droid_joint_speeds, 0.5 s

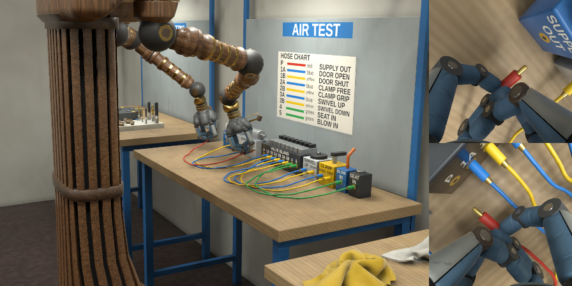R joints -8 77 -111 69 69 -82 -97, 668 137 45, 21 -31 -93, -98 -6 -20, 0, tips 0 35 115, 12 0 157, 0 -7 140, -11 0 157. L joints 67 89 -127 98 68 -40 -136, 665 499 42, 28 0 -96, 96 2 28, 0, tips 0 -35 115, 11 -1 157, 0 7 139, -12 -1 157. Torso joints 465. Base. Camera -643 -2087 628, 45 87 -20, 89 -46 0

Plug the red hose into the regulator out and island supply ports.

[-0.01, -0.01, 0.00, -0.02, 0.00, 0.01, -0.02, 1.00, 0.000, 0.000, 0.000, 0.000, 0.000, 0.000, 0.000, 0.000, 0.000, 0.000, 0.000, 0.000, 0.00, 0.00, 0.00, -0.02, 0.02, 0.01, -0.03, 1.00, 0.000, 0.000, 0.000, 0.000, 0.000, 0.000, 0.000, 0.000, 0.000, 0.000, 0.000, 0.000, 0.000, 0.000, 0.000, 0.000]
